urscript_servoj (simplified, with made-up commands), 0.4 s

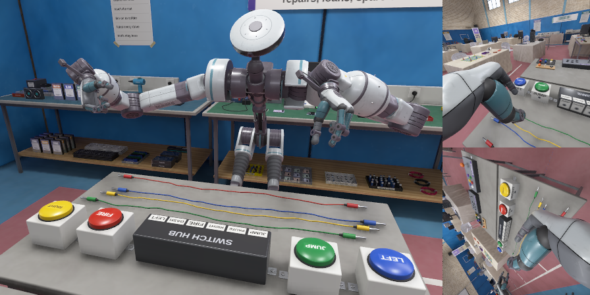R joints 51 71 15 102 -61 74 -68, 685 -450 342, 31 94 13, 43 -2 -90, 31, tips 21 19 154, 23 85 155, 8 55 93. L joints 101 63 -45 131 41 -95 98, 724 294 262, 46 -22 -86, -72 -66 -22, 31, tips 21 -19 154, 23 -86 155, 8 -55 93. Torso joints 287. Camera 1619 204 567, -90 -23 -36, -25 97 0
right: servoj([0.8847, 1.2428, 0.2564, 1.7836, -1.0584, 1.2895, -1.1822])
right: rq_move(189)
right: set_thumb([0.021, 0.019, 0.154])
right: set_index([0.023, 0.085, 0.155])
right: set_middle([0.008, 0.055, 0.093])
left: servoj([1.7598, 1.1083, -0.7885, 2.2859, 0.7152, -1.6658, 1.7186])
left: rq_move(189)
left: set_thumb([0.021, -0.019, 0.154])
left: set_index([0.023, -0.086, 0.155])
left: set_middle([0.008, -0.055, 0.093])
set_torso([0.287])

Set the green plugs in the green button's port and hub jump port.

right: servoj([0.8623, 1.0860, 0.2100, 1.7469, -0.9347, 1.1116, -0.9348])
right: rq_move(229)
right: set_thumb([0.021, 0.036, 0.154])
right: set_index([0.024, 0.079, 0.155])
left: servoj([1.8215, 1.0635, -0.8806, 2.2113, 0.6912, -1.7190, 1.4908])
left: rq_move(229)
left: set_thumb([0.021, -0.036, 0.154])
left: set_index([0.024, -0.080, 0.155])
